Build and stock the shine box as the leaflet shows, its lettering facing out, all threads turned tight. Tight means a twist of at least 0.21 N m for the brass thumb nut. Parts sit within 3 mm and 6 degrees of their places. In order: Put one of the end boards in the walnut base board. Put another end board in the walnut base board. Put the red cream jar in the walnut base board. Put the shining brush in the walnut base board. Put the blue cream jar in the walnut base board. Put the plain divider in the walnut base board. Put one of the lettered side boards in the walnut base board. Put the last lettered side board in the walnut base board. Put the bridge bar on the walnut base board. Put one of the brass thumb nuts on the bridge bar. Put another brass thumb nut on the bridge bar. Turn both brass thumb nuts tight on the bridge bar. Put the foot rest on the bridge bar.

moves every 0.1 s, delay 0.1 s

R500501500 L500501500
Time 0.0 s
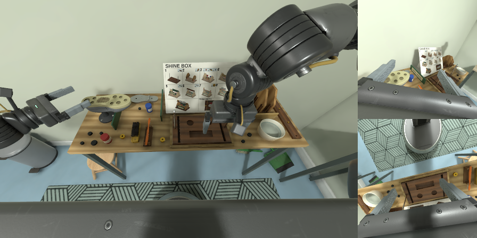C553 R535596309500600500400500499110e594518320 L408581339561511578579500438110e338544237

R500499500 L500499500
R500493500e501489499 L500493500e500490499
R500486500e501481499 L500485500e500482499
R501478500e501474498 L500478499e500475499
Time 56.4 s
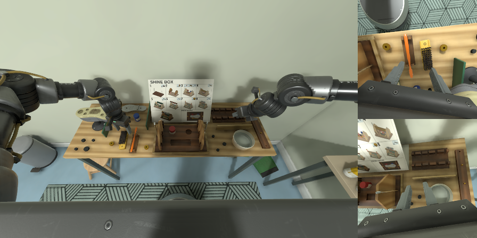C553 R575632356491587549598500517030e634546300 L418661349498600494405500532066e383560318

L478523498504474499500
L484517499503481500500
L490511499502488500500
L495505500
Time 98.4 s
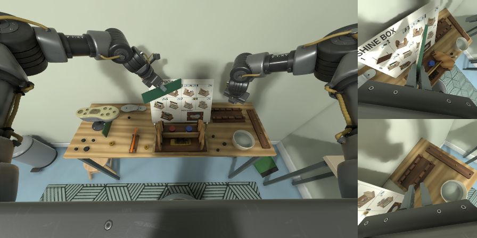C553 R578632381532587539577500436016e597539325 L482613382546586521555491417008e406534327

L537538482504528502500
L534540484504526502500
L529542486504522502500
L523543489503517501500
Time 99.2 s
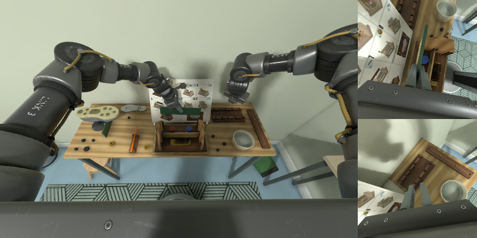C553 R578632381532587539577500436016e596539325 L503642372548588500501500400008e430552332

L499512500
L500505499
hold
hold
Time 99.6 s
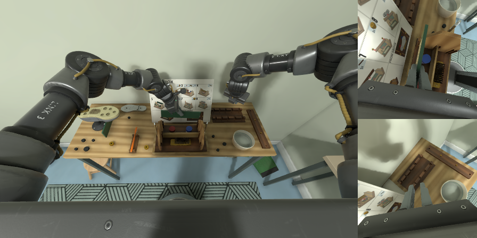C553 R578632381532587539577500436016e596539325 L503650372548588500500500400008e432557332

hold
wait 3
L500504500
L499507500
L499510499
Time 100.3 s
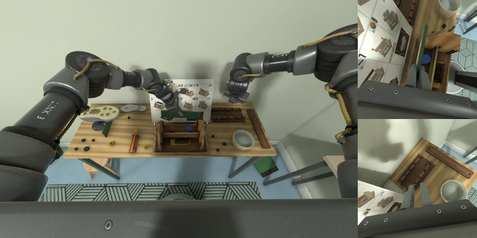C553 R578632381532587539577500436016e596539325 L503650372548588500500500400008e432557332

L500510500
L501510500
L502509500
L502508499
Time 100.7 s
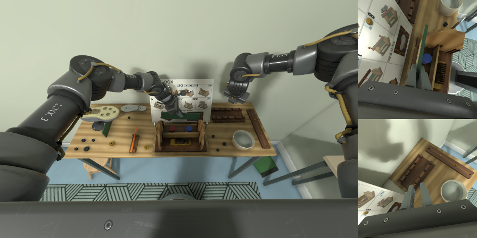C553 R578632381532587539577500436016e597539325 L503653372548588500500500400008e433560332

L501508500
L500509500
L499510500
L499511500500500497500
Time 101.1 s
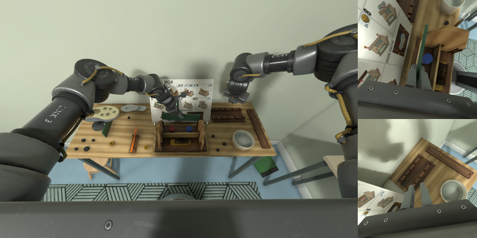C553 R578632381532587539577500436016e596539325 L504657372548588500500500400008e434562331

L498512500500500494500
L497514500500499494500
L498515500500500495500
L499517499
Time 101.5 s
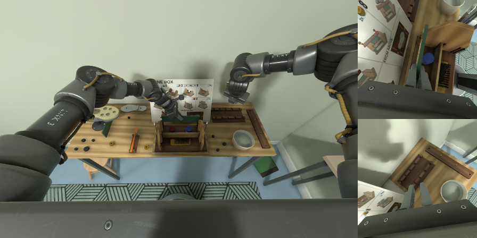C553 R578632381532587539577500436016e596539325 L503662372552585500501500400008e431567331

L500518500
L500519500
L500519500
L500519500
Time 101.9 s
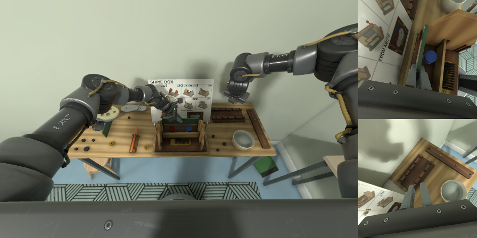C553 R578632381532587539577500436016e597539325 L503667372554584500500500400008e433573330

L500518500
L500515500
L500512500
L500508500
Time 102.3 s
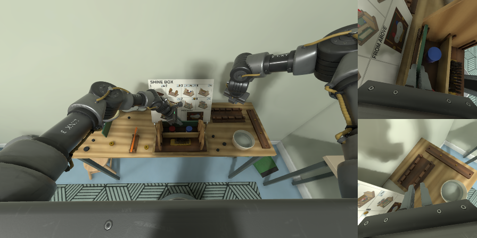C553 R578632381532587539577500436016e597539325 L503675372554584500500500400008e436579328

L500506500
hold
L500504500
hold
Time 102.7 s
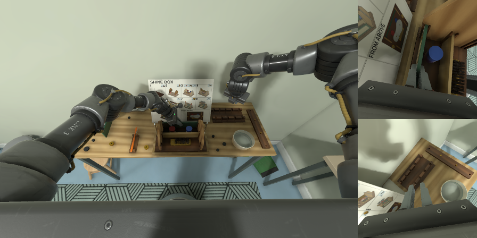C553 R578632381532587539577500436016e596539325 L503677372554584500500500400008e437581328

hold
L500504500500500500510
L500504500500500500509
hold
hold
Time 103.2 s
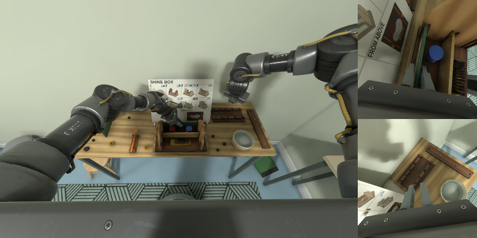C553 R578632381532587539577500436016e596539325 L503678371554584500500500400018e437581327

hold
hold
hold
hold
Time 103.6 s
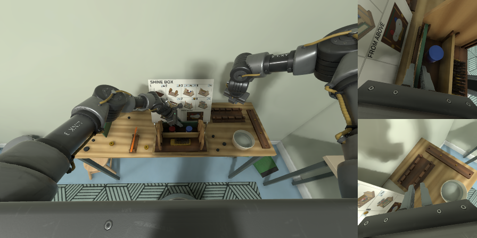C553 R578632381532587539577500436016e596539325 L503678372554584500500500400017e437581327

L499496501
L499489500
L500478500e486481506
L500469500500499500500
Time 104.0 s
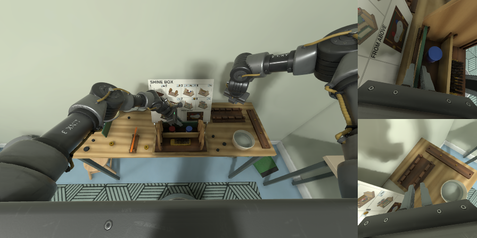C553 R578632381532587539577500436016e596539325 L503674371554584500500500400017e435579328

L495461500500498500500
L489457499500496500524
L478459496499492500500
L468462495499489500500
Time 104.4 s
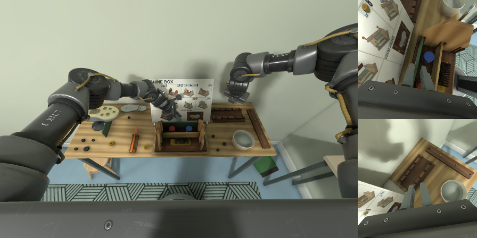C553 R578632381532587538577500436016e596538325 L500658371554584503505500400025e426568330

L458465494500485500500
L452467493500483500500
L451469492499482500500
L450470492499482501500
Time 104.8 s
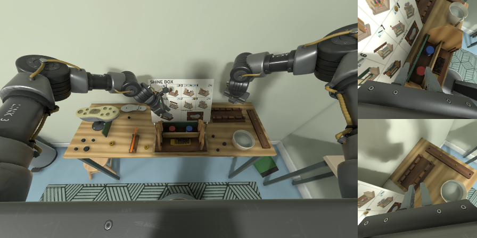C553 R578632381532587538577500436016e597538325 L486646369553584513523500403041e405557328

L450474493499482501500
L449480492500482501500
L447487492500481500500e456486473
L445494492499481500500e459490472
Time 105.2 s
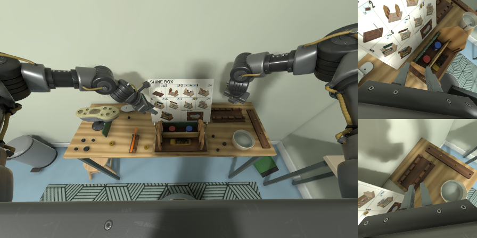C553 R578632381532587539577500436016e596538325 L463634366546585527550500413041e385549319

L443498492499480500500e461493470
L444501491500480501500e465496470
L444502491500480501500e466496468
L444501491500480500500
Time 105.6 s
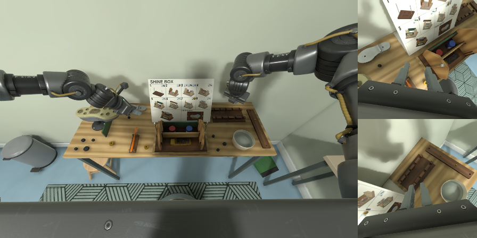C553 R578631381532587539577500436016e597538325 L440632363537585538572500430041e369546308

L443504491499480500500
L444508490499480501500
R500501500 L445513491499480501500
L447520491500481501500
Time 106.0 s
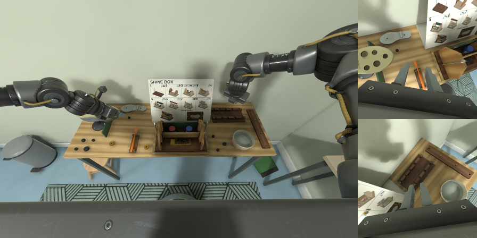C553 R578632381532587539577500436016e597539325 L420634360526585545587500450041e357548295

L448527491500481500500e483509475
L449532491500482500500
L449534491500482500500
L450535491499483501500
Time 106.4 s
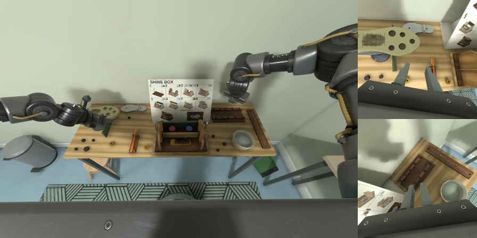C553 R578632381532587539577500436016e597539325 L397645356512585551597500477041e350552284

L455535492500484501500
L462536493500486500500e495517488
L473536495500490500500e499519494
L483533497500494500500e502516500
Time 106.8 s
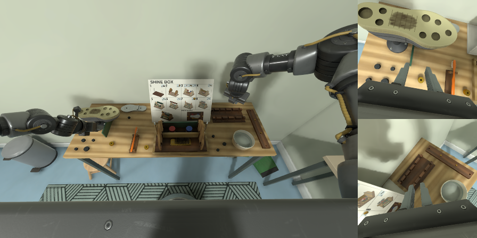C553 R578632381532587539577500436016e597539325 L381657353502586551600500496041e348559279

L492525498
L497517499
L500509500
hold
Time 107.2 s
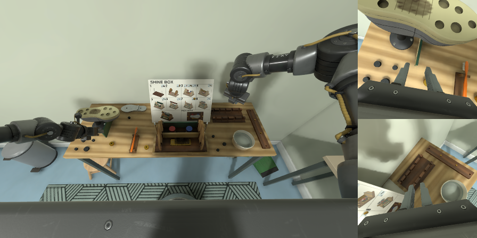C553 R578632381532587539577500436016e597539325 L376668352499586551600500501041e349565279

hold
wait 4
L500505503
L500511506500499500500
L500521511
